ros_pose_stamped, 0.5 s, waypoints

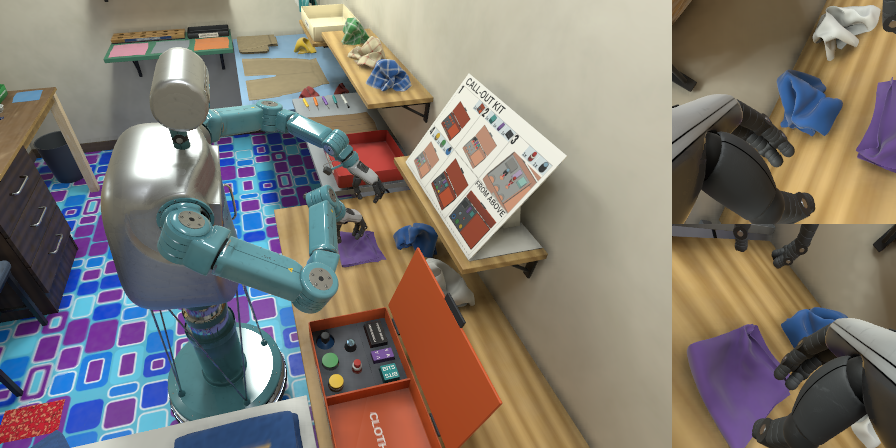R 487 -22 104, -5 1 -100, 96 28 -4, 43, tips 15 18 124, 21 76 125, 4 76 125. L 599 134 121, 10 0 -99, -82 56 -8, 40, tips 15 -20 124, 21 -75 125, 4 -75 125. Base. Camera 234 -949 1012, 17 73 -66, 97 -23 0
right_pose: {position: {x: 0.4866, y: -0.0225, z: 0.1045}, orientation: {x: -0.600, y: -0.799, z: 0.011, w: 0.022}}
right_gripper: {position: 0.0428}
right_thumb: {thumb_x: 0.0147, thumb_y: 0.0182, thumb_z: 0.1242}
right_index: {index_x: 0.0212, index_y: 0.0759, index_z: 0.1253}
right_middle: {middle_x: 0.0042, middle_y: 0.0761, middle_z: 0.1253}
left_pose: {position: {x: 0.5987, y: 0.1343, z: 0.1212}, orientation: {x: -0.467, y: 0.883, z: -0.022, w: 0.045}}
left_gripper: {position: 0.0399}
left_thumb: {thumb_x: 0.0148, thumb_y: -0.0197, thumb_z: 0.1243}
left_index: {index_x: 0.0211, index_y: -0.0745, index_z: 0.1253}
left_middle: {middle_x: 0.0041, middle_y: -0.0746, middle_z: 0.1253}
base: {forward: 0.0000, left: 0.0000, turn_left: 0.000}

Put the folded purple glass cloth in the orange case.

right_pose: {position: {x: 0.4669, y: -0.0191, z: 0.1080}, orientation: {x: -0.614, y: -0.789, z: 0.004, w: 0.002}}
right_gripper: {position: 0.0435}
right_thumb: {thumb_x: 0.0156, thumb_y: 0.0174, thumb_z: 0.1242}
right_index: {index_x: 0.0212, index_y: 0.0760, index_z: 0.1253}
right_middle: {middle_x: 0.0042, middle_y: 0.0753, middle_z: 0.1252}
left_pose: {position: {x: 0.5973, y: 0.1442, z: 0.1275}, orientation: {x: -0.457, y: 0.885, z: -0.039, w: 0.076}}
left_gripper: {position: 0.0401}
left_thumb: {thumb_x: 0.0150, thumb_y: -0.0194, thumb_z: 0.1243}
left_index: {index_x: 0.0211, index_y: -0.0746, index_z: 0.1253}
left_middle: {middle_x: 0.0041, middle_y: -0.0747, middle_z: 0.1252}
base: {forward: 0.0000, left: -0.0001, turn_left: 0.000}
